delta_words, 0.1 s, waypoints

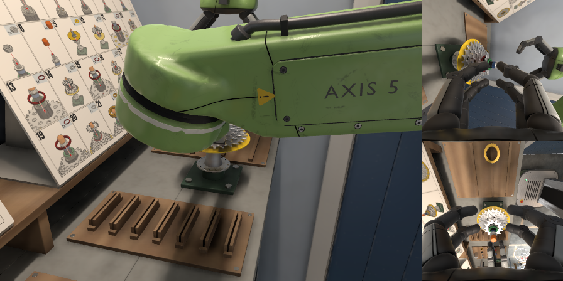R 30 127 605, -1 100 -5, 97 0 -24, 46, tips 19 -31 132, 18 31 131, -18 31 132, -18 -31 131. L 3 154 470, 10 36 93, 8 -93 35, 12, tips 19 14 147, 18 -14 146, -18 -14 147, -18 14 146. Base. Camera 300, 1 41 91, 100 -2 0

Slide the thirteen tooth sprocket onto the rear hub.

R left 7 down 6 near 27 tipnear 4 tipleft 1 open 3t500498500i500502500m500502500r500498500 L left 1 up 11 near 9 tipnear 1 cw 2 tipleft 2 open 1t500500500i500500500m500500500r500500500 B500499500
